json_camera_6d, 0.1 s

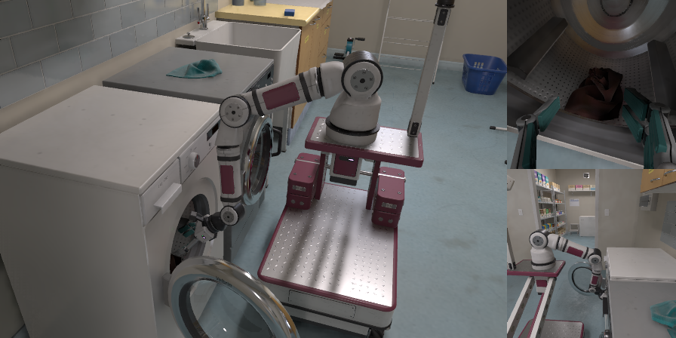R -263 267 1543, -78 47 41, 6 -59 80, 90. Camera 1435, 4 -86 -51
{"arm": {"position": [-0.263, 0.267, 1.543], "rotation": [-0.622, -0.653, -0.432, 0.064, -0.592, 0.803], "gripper": 0.090}}

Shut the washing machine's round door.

{"arm": {"position": [-0.217, 0.259, 1.524], "rotation": [-0.619, -0.654, -0.435, 0.077, -0.602, 0.795], "gripper": 0.090}}
